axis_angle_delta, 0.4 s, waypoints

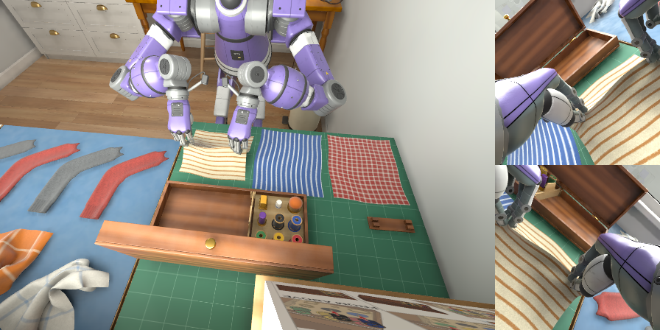R 505 -94 823, 3 0 -100, 99 14 3, 0, tips 15 38 123, 23 45 124, 4 47 125, -10 43 56. L 512 64 821, 2 0 -100, -98 17 -2, 0, tips 16 -41 125, 25 -51 126, 5 -51 125, -10 -43 56. Base. Camera 978 147 1379, -58 -7 -81, -11 99 0

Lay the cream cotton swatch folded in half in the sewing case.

right position: 4.3 0.7 8.8; rotation: 0.14 -0.99 0.00 4.9; gripper: 0.0; thumb: 0.2 1.5 -0.6; index: -0.2 -0.6 -0.3; middle: 0.0 -0.8 -0.4; ring: 0.0 0.0 0.0
left position: 3.8 0.7 8.9; rotation: -0.14 -0.99 0.01 5.0; thumb: 0.1 -2.0 -0.8; index: -0.3 0.9 -0.4; middle: 0.0 0.8 -0.4; ring: 0.0 0.0 0.0
base: 0.0 0.0 0.0
